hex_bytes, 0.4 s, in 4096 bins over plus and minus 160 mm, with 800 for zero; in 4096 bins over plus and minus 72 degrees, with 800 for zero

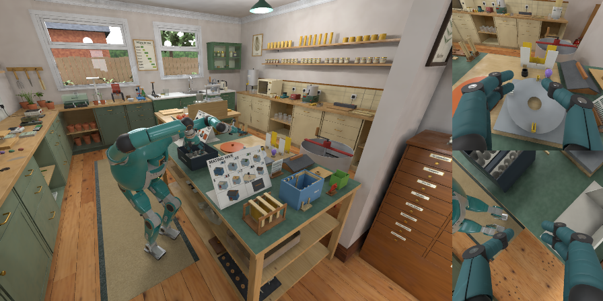R -191 505 1056, 7 90 44, 99 0 -17, 45, tips 0 -31 146, 12 31 147, -12 31 147. L 125 514 1446, 71 35 60, 65 -1 -76, 45, tips 0 32 145, 12 -30 146, -12 -30 147. Base. Camera 792, 0 43 90, 100 1 0

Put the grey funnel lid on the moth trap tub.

800800800800800800A4D800800800800800800800800800800800800800800800A398008008008008008008008008009016E692E
